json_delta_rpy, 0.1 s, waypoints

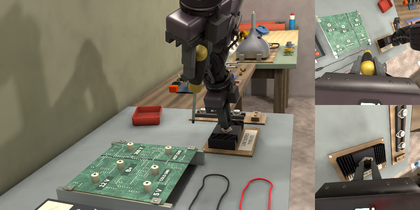R 442 -67 62, -12 -38 -92, -28 -87 40, 18. L 485 219 274, 13 -49 -86, -58 -74 33, 30. Base. Camera 421 832 397, 21 -93 -30, -98 -20 -8

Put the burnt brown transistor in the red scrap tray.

{"right": {"position": {"x": 0.0, "y": -2.1, "z": 3.7}, "rotation": {"roll": 0.3, "pitch": -0.2, "yaw": 0.0}, "grip": 0.00}, "left": {"position": {"x": 0.2, "y": -0.2, "z": 0.5}, "rotation": {"roll": 0.3, "pitch": 0.3, "yaw": 0.5}, "grip": 0.00}, "base": {"forward": 0.2, "left": 0.3, "turn_left": 0.0}}
